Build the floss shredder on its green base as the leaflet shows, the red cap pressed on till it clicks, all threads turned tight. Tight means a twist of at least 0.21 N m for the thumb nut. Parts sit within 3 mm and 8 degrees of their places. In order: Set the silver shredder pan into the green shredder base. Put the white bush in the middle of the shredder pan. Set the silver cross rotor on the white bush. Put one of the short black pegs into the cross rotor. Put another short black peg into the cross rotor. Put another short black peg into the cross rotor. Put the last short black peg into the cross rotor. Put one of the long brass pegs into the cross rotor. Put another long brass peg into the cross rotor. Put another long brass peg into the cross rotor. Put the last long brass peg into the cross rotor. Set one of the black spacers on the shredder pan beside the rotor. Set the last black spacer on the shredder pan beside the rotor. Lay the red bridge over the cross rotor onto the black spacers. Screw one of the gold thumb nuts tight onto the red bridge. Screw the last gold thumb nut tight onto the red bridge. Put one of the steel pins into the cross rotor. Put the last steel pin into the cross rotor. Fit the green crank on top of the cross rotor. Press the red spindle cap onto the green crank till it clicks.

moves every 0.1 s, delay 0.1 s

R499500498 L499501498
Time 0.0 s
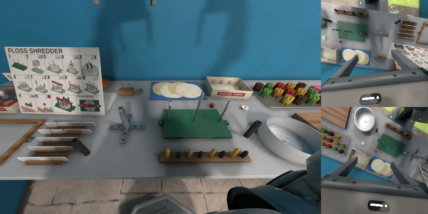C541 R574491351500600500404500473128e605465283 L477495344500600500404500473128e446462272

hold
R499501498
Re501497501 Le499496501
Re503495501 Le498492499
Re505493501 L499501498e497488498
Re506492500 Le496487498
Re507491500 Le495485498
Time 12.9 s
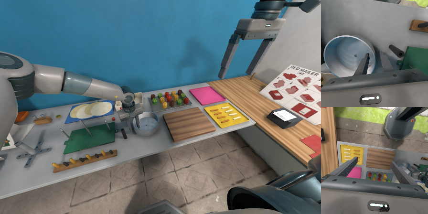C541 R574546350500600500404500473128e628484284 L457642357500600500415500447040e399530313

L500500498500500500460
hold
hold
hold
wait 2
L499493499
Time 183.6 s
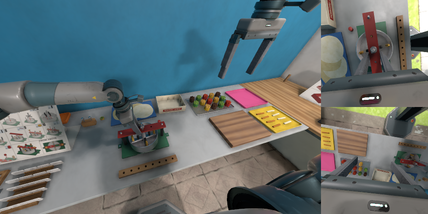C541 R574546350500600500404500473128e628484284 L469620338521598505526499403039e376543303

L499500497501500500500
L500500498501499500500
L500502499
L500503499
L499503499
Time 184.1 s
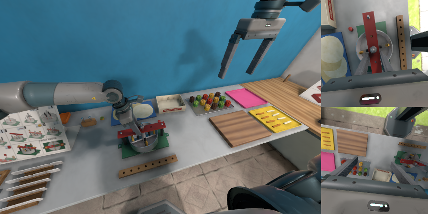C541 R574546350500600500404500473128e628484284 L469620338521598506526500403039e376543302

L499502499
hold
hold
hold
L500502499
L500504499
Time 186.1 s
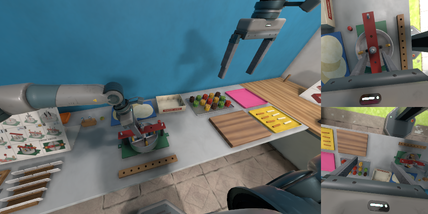C541 R574546350500600500404500473128e628484284 L469622338521598506526500403054e376545303

L499464499e501475497
L499456499e501472496
L499456499e502474496
L496464501500499500500e500478495
L489477505499497501500
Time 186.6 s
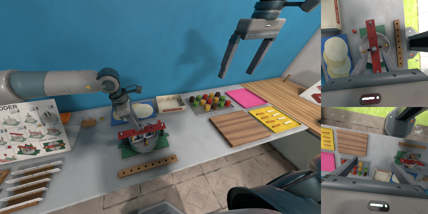C541 R574546350500600500404500473128e628484285 L469606338521598506526500403054e376535301

L478491512499494502491
L466502519499491503500
L455511525499488503500
L448516529499486503500
L445519530498484504500
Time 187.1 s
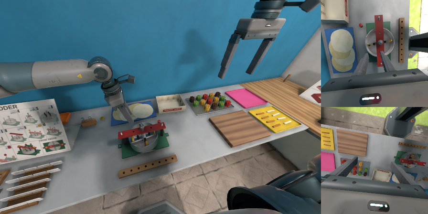C541 R574546350500600500404500473128e628484284 L455603346517598506538500407045e371534297

L445519531498484504500
L445520531498484504500e493506495
L444520531498484505500e495507497
L445519531498484505500e497509499
L445520531498484504500e500510502
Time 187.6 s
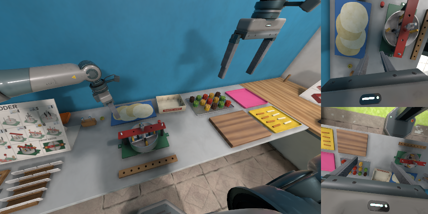C541 R574546350500600500404500473128e628484284 L433610359511599506558499418045e367537294

L445520531498484504500
L445520530498484504500
L446519530498484504500
L447519530498484503500
L451518528498486503500
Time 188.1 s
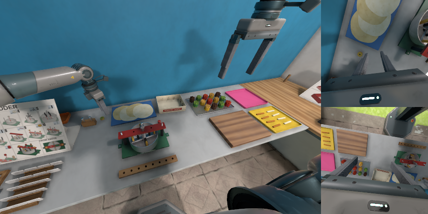C541 R574546350500600500404500473128e628484284 L409619374504600503576499435045e368542296

L458516524498488503500
L470515517498491502500
L483514509
L493512504500498501500
hold
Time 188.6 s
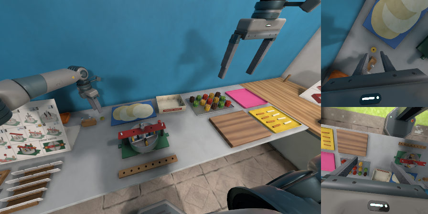C541 R574546350500600500404500473128e628484284 L391626384501600499586499450045e374548301

hold
hold
hold
L500500499
hold
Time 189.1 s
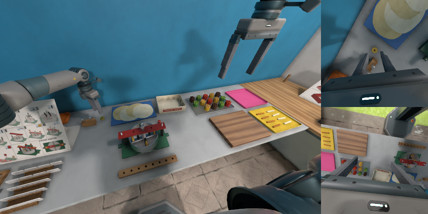C541 R574546350500600500404500473128e628484284 L391628384500600499587499450045e375549302

hold
L500508499
L500517498501500500500
L500531497
L499540497
L499541498
L500533499
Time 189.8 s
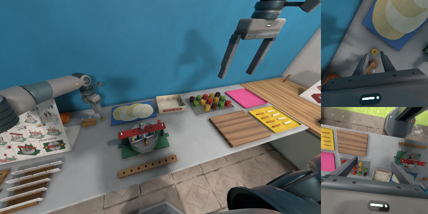C541 R574546350500600500404500473128e628484284 L391637384500600500587500450045e375554302

L500522499
L500514498
L499507498
hold
hold
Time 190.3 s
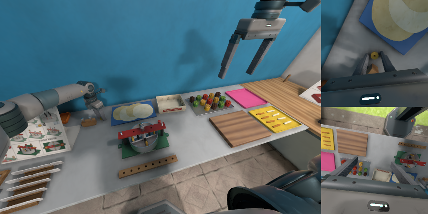C541 R574546350500600500404500473128e628484284 L391647384500600500587500450045e376560302

L500501499500500500460
L500501499500500500460
L500501499500500500460
L500500499500500500490
L500500499500500500490
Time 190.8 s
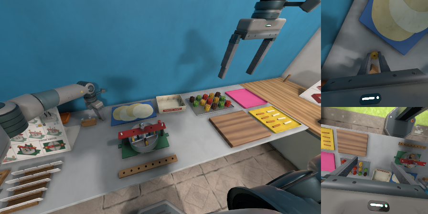C541 R574546350500600500404500473128e628484284 L391648384500600500587500450027e376560302

L500500499500500500490
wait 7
L500500498
hold
hold
L500500499
hold
L500499499
L500493499
L500484499
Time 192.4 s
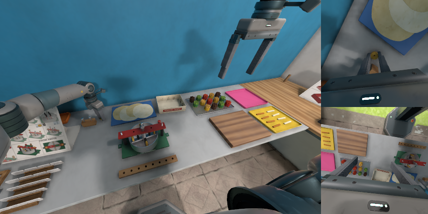C541 R574546350500600500404500473128e628484284 L391648384500600500587500450027e376560302

L500470499
L501459498
L503455497500499500500
L507457497500497500500
L517468494500494500500
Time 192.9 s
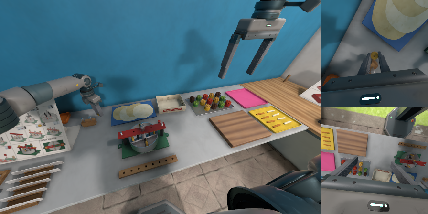C541 R574546350500600500404500473128e628484284 L391634384500600500587500450027e374552301

L529479491500489500500e503482501
L542487487500485500500
L552490484500481500500
L559491482500479499500
L561493481500478499500
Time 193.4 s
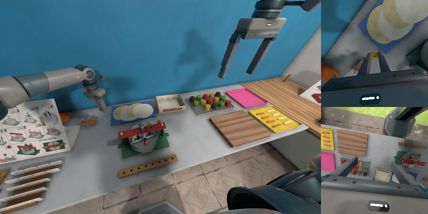C541 R574546350500600500404500473128e628484284 L408623379499600501595501470027e375543301

L561493482499478499500
L561493482499478499500
L561492482500478499500
L560492482500478500500e526485514
L560492482500478500500
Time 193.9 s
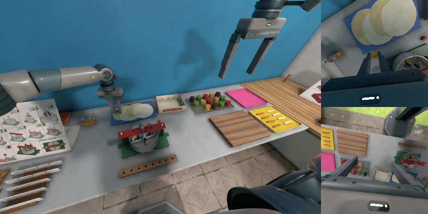C541 R574546350500600500404500473128e628484284 L433620372500600500600500501027e381539305

L560492482500478500500
L561492482500478499500
L561492481500478499500
L560492481500478499500
L560492482500478500500
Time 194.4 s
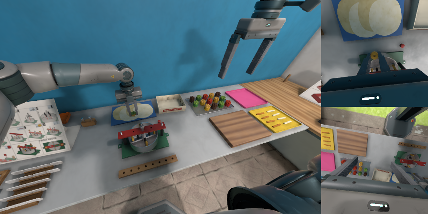C541 R574546350500600500404500473128e628484284 L463616363500600500593500538027e398532313

L559492482500478500500
L558492482500479499500
L551493484500482499500
L542494487500485499500
L529496491500489500500
